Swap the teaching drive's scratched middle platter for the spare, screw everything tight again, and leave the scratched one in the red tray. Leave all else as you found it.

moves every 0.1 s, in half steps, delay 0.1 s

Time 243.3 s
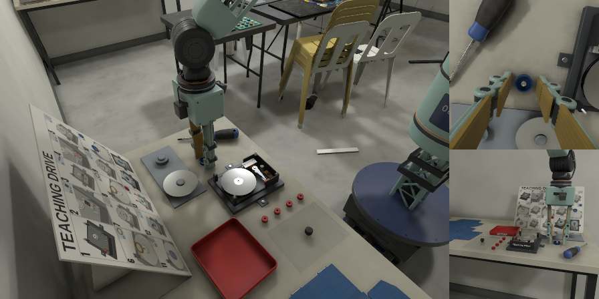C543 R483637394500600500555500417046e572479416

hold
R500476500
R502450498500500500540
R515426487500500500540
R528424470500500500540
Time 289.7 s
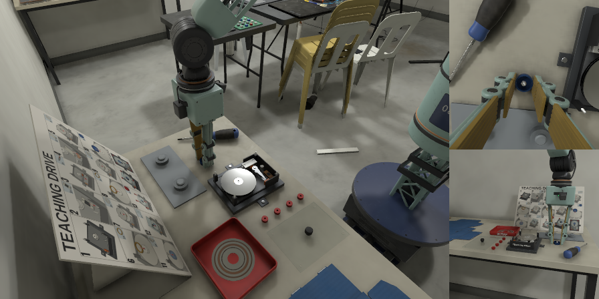C543 R483637394500600500555500417031e572479416

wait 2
R500494500
R500488500
R502480500
R502472500
R504452496
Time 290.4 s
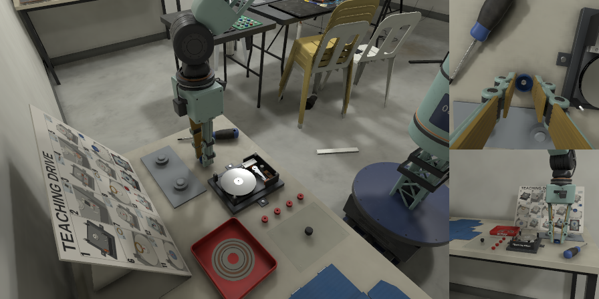C543 R483634394500600500555500417031e573476416

R511436487
R530434468
R548444449
R563464436
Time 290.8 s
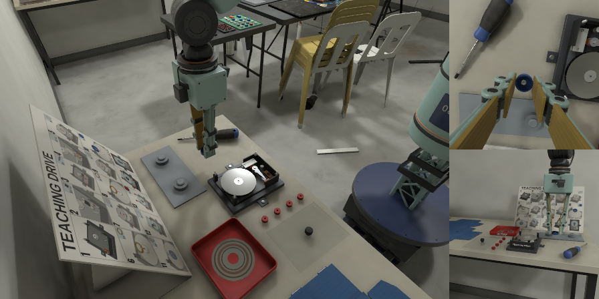C543 R487622389499600499555500417031e580465414

R570484427
R572500425
R567506429
R550524448
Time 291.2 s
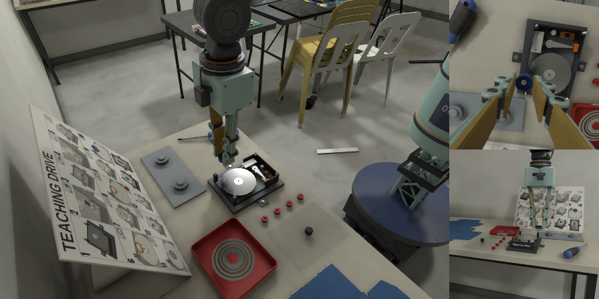C543 R502619374499600500555501417031e589458404

R528540468
R513542489
R504528498
R500512502
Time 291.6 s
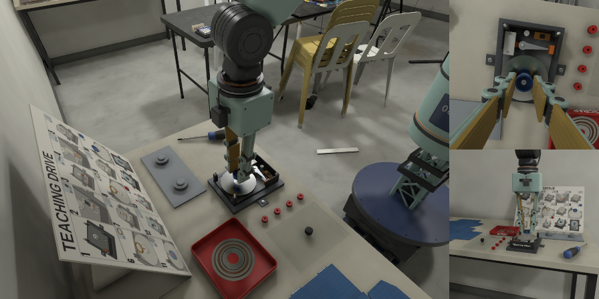C543 R508626368500600500555500417031e588461400

hold
R500500500
hold
hold
R500504498
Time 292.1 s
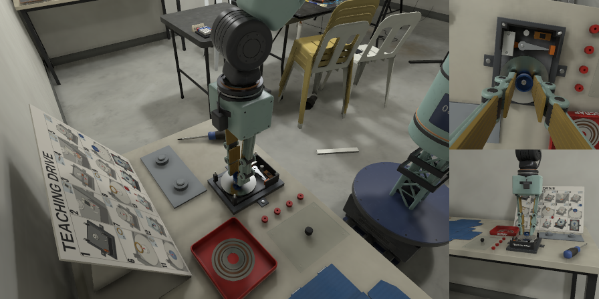C543 R507627368500600500555500417031e587461400

R498506498
R498508500
R500506500
R500508500
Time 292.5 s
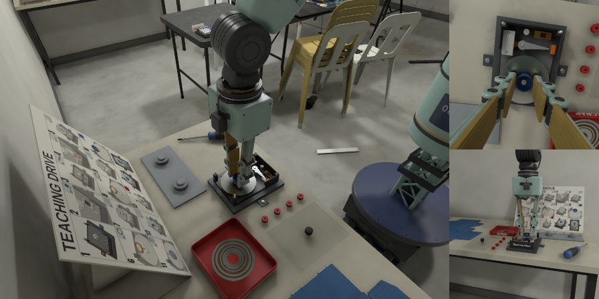C543 R507628368500600500555500417031e587462400

R500508500
R500508502
R500504502
R500504500
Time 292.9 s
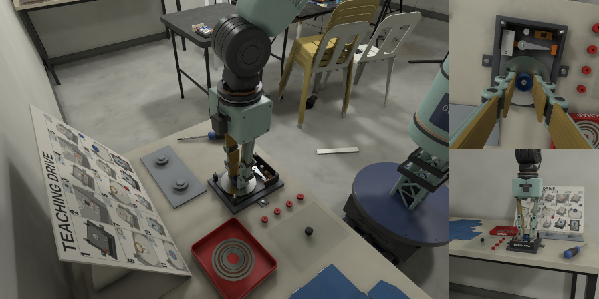C543 R507629368500600500555500417031e586463400

hold
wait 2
R500502502
hold
hold
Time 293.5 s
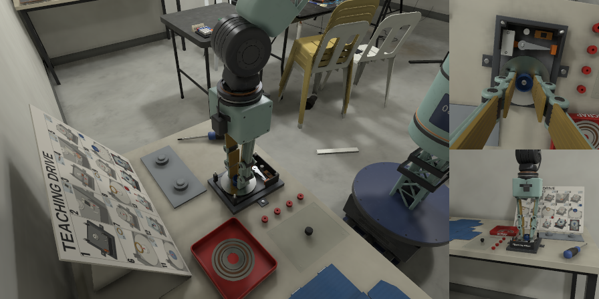C543 R507629368500600500555500417031e586463400

hold
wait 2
R498500498
R500500498
hold
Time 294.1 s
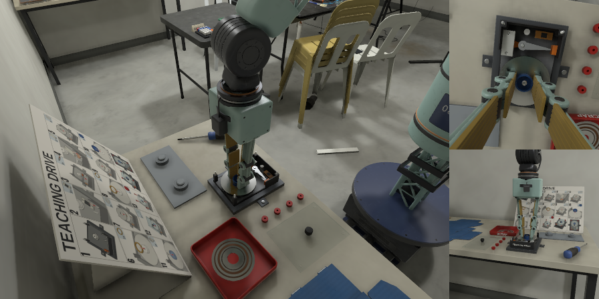C543 R507630368501600500555500417031e586463400

R502500500500500502500
hold
R500500500
R498502500
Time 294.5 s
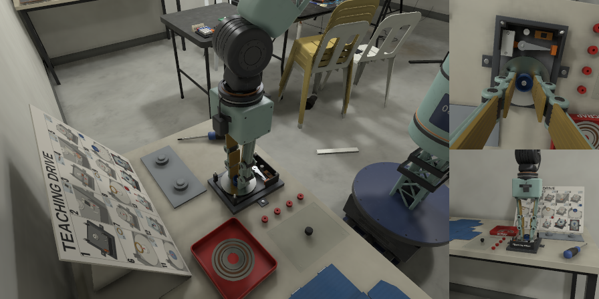C543 R507630368499600500555500417031e587463400

hold
hold
hold
R500502500500500500515
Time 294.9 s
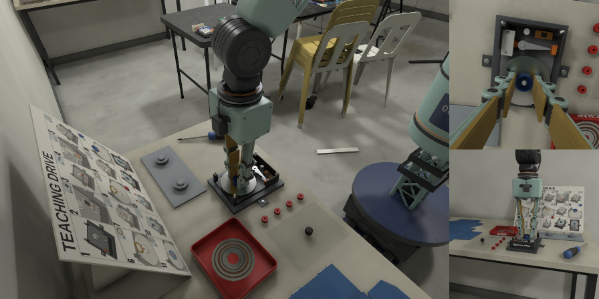C543 R507630368500600500555500417031e586463400

hold
hold
hold
hold
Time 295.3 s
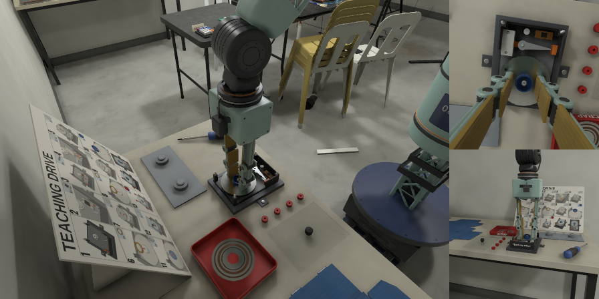C543 R507630368500600500555500417046e586463400

hold
hold
hold
R500474502500502500500
R499450508500504500514
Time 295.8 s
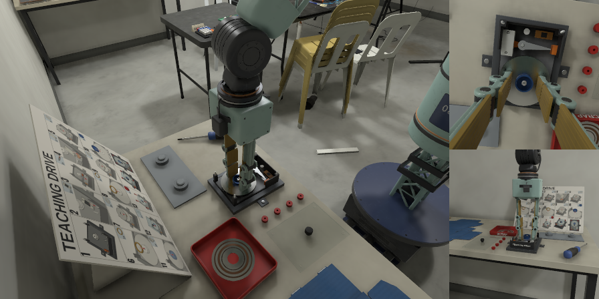C543 R507630368500600500555500417046e587462400

R495442536500510500500
R489460569500518500500
R483480597500524498500
R484492607500528498500
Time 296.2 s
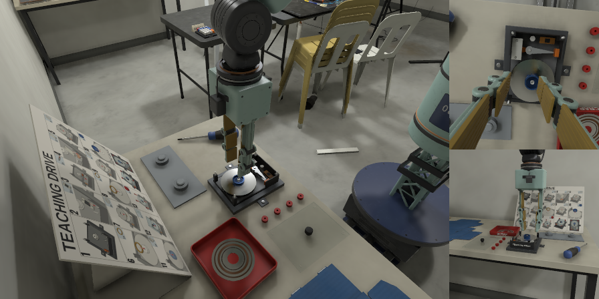C543 R506619378499600500547500412060e589455409

R482502611500530498500
R482500611502530500500
R482498613502530500500
R484504609502528500500
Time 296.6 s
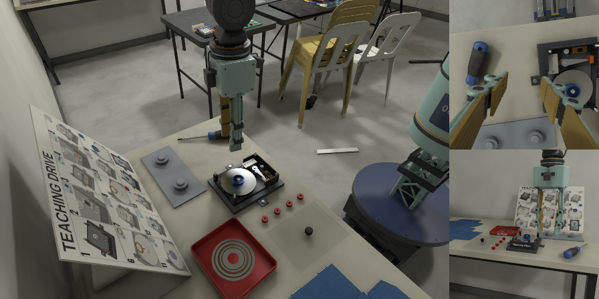C543 R502619402500600499526499404060e586454423

R485514599502524500500
R488526581502520500500
R492536550504514500500
R497538520504508500500
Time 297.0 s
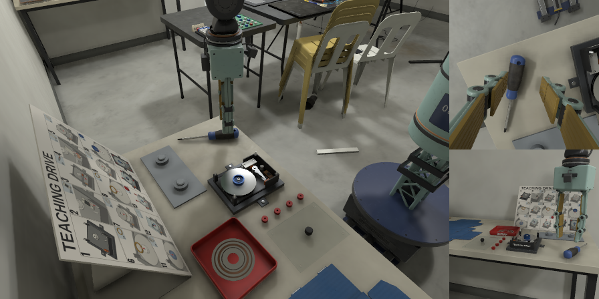C543 R499623421500600499509499400060e582456434

R500526500
R500510500
hold
hold
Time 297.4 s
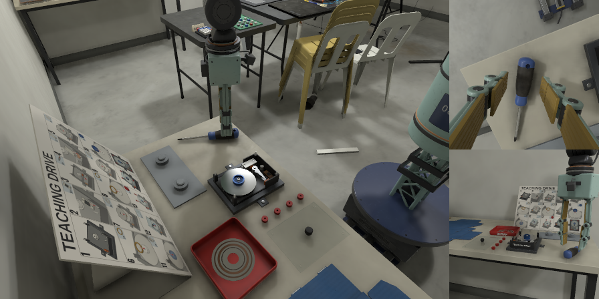C543 R499627422500600500507500400060e581458433

R500518498
R500534498
R500544500
R500538500
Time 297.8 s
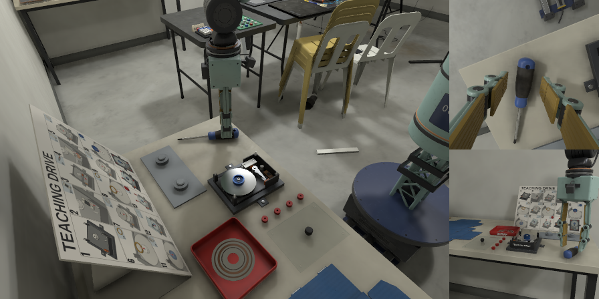C543 R499633422500600500507500400060e578462433

R500528500
R500518500
R502508500
hold
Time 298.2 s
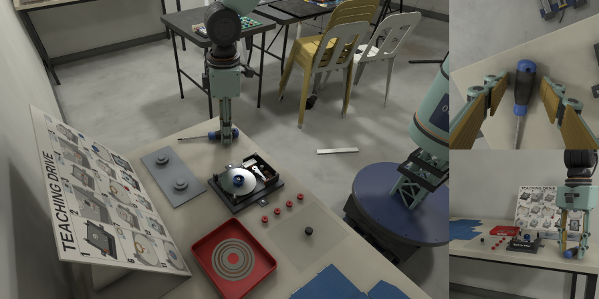C543 R499637422500600500507500400060e577465433

R500500500
hold
R500500500500500500460
R500500500500500500460
R500500500500500500460
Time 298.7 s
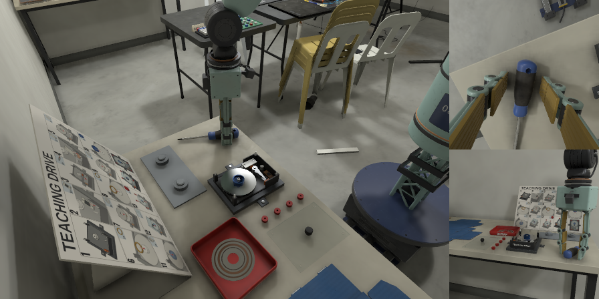C543 R499637422500600500507500400056e577465433

R500500500500500500460
R500500500500500500464
hold
hold
